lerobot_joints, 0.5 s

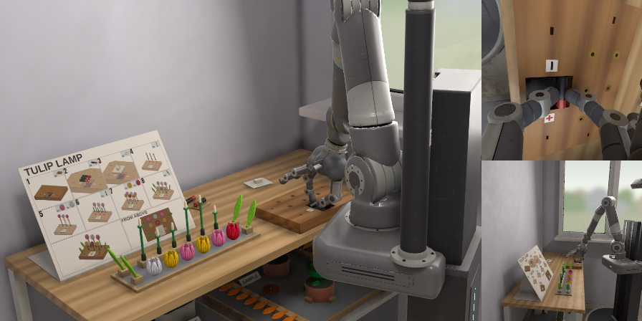R joints 36 11 -23 143 52 25 -99, 324 -298 847, 34 -9 -93, 89 -30 35, 7, tips 0 -16 176, 30 113 166, 0 15 178, -30 113 166. Torso joints 676. Base. Camera -342 1381 1608, 45 -83 -33, -89 -46 -6
{"j1.pos": 36.3, "j2.pos": 10.5, "j3.pos": -22.8, "j4.pos": 142.8, "j5.pos": 51.5, "j6.pos": 25.1, "j7.pos": -99.5, "grip.pos": 5, "thumb_x.pos": 0.0, "thumb_y.pos": -15.7, "thumb_z.pos": 175.5, "index_x.pos": 30.3, "index_y.pos": 112.7, "index_z.pos": 166.4, "middle_x.pos": 0.0, "middle_y.pos": 14.8, "middle_z.pos": 177.6, "ring_x.pos": -30.3, "ring_y.pos": 112.6, "ring_z.pos": 166.5, "t1.pos": 676.3, "forward.pos": 0.0, "left.pos": 0.0, "turn_left.pos": 0.0}

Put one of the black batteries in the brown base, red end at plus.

{"j1.pos": 38.9, "j2.pos": 12.3, "j3.pos": -23.1, "j4.pos": 141.0, "j5.pos": 50.4, "j6.pos": 31.8, "j7.pos": -102.5, "grip.pos": 0, "thumb_x.pos": 0.0, "thumb_y.pos": -13.7, "thumb_z.pos": 175.0, "index_x.pos": 30.3, "index_y.pos": 113.2, "index_z.pos": 165.6, "middle_x.pos": 0.0, "middle_y.pos": 10.7, "middle_z.pos": 176.5, "ring_x.pos": -30.3, "ring_y.pos": 113.1, "ring_z.pos": 165.6, "t1.pos": 676.3, "forward.pos": 0.0, "left.pos": 0.0, "turn_left.pos": 0.0}
